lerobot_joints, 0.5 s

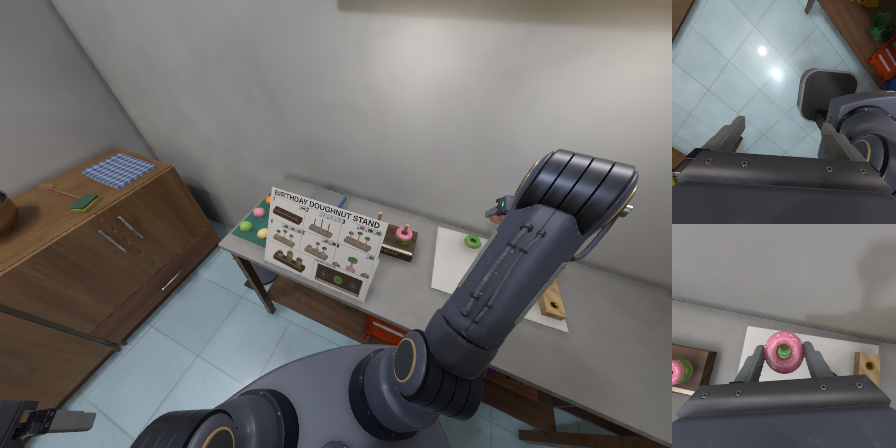R joints 30 24 -40 80 38 44 117, 391 -671 996, 46 -20 -87, -39 -92 0, 55. L joints -13 -43 -27 121 -38 94 -12, 141 400 1086, 0 0 -100, 0 -100 0, 110. Torso joints 519. Base. Camera 46 -21 1530, 63 -17 -75, -26 -96 0
{"right_j1.pos": 29.8, "right_j2.pos": 24.3, "right_j3.pos": -39.9, "right_j4.pos": 80.5, "right_j5.pos": 38.1, "right_j6.pos": 43.6, "right_j7.pos": 117.0, "right_grip.pos": 50, "left_j1.pos": -12.9, "left_j2.pos": -42.7, "left_j3.pos": -26.7, "left_j4.pos": 120.8, "left_j5.pos": -37.9, "left_j6.pos": 94.4, "left_j7.pos": -12.2, "left_grip.pos": 100, "t1.pos": 518.9, "forward.pos": 0.0, "left.pos": 0.0, "turn_left.pos": 0.0}

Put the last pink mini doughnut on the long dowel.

{"right_j1.pos": 14.9, "right_j2.pos": 17.8, "right_j3.pos": -35.7, "right_j4.pos": 93.4, "right_j5.pos": 29.8, "right_j6.pos": 39.4, "right_j7.pos": 112.6, "right_grip.pos": 49, "left_j1.pos": -13.0, "left_j2.pos": -42.7, "left_j3.pos": -26.7, "left_j4.pos": 120.8, "left_j5.pos": -37.8, "left_j6.pos": 94.4, "left_j7.pos": -12.2, "left_grip.pos": 100, "t1.pos": 518.9, "forward.pos": -0.1, "left.pos": 0.1, "turn_left.pos": 0.0}
